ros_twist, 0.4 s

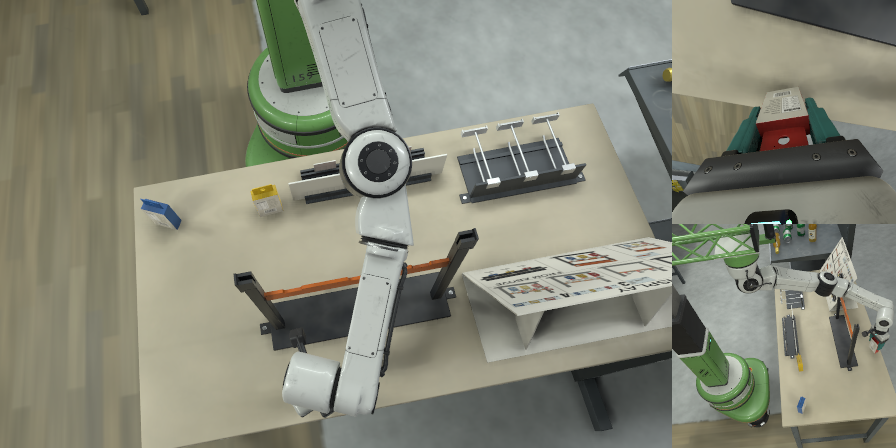R 935 -104 839, 0 0 -100, -37 93 0, 58. Base. Camera 1019 -45 1842, -38 3 -92, 19 98 -5

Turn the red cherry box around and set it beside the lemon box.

twist: {linear: {x: -0.015, y: 0.008, z: 0.221}, angular: {x: 0.00, y: 0.00, z: 0.00}}
gripper: {position: 0.048}
cmd_vel: {linear: {x: 0.000, y: 0.000}, angular: {z: 0.000}}
